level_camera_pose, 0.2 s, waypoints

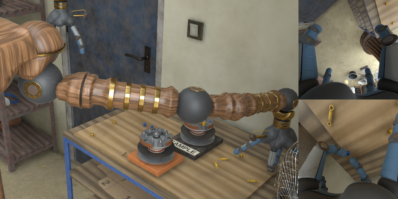R 490 869 1254, 0 100 0, 49 0 87, 21, tips 0 -20 163, 146 0 157, 0 20 163, -145 0 158. L -386 587 1787, 0 100 0, 87 0 -50, 195, tips 0 110 179, 110 0 179, 0 -110 179, -110 0 179. Camera 900, 1 43 90, 100 -2 0
R622717564500600500549500587021t500500500i500500500m500500500r500500500 L403647697500600500587500450195t500500500i500500500m500500500r500500500

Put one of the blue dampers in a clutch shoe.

R622720563500600500549500587021i500500499 L404647697500600500587500450195
